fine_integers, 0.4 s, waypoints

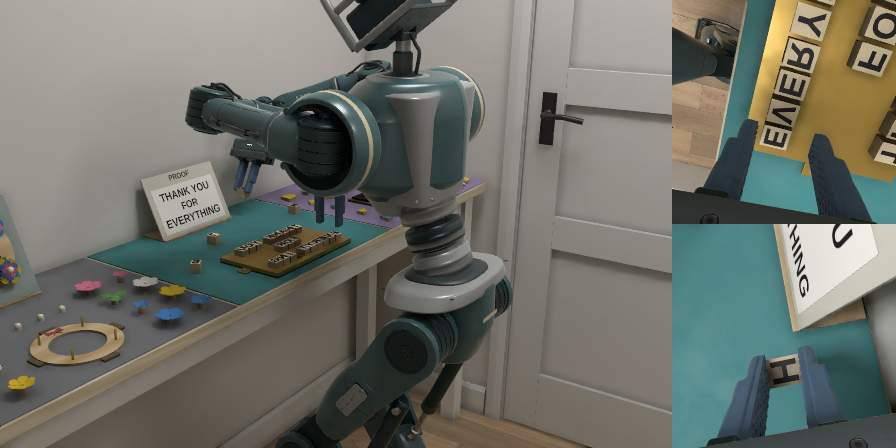R 576 -157 75, -2 49 -87, 100 3 -1, 23. L 266 -99 63, 0 -1 -100, 100 5 0, 40. Base. Camera -713 1284 609, 54 -78 -31, -82 -57 0
57635,-15662,7505,-19014,-19530,-4907,2296,26618,-9938,6253,21628,22700,-31,3996,0,0,0

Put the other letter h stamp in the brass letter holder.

52055,-15010,8294,-9009,-24827,-2336,1317,27583,-5526,7617,20027,24213,15,3996,-22,-2,0
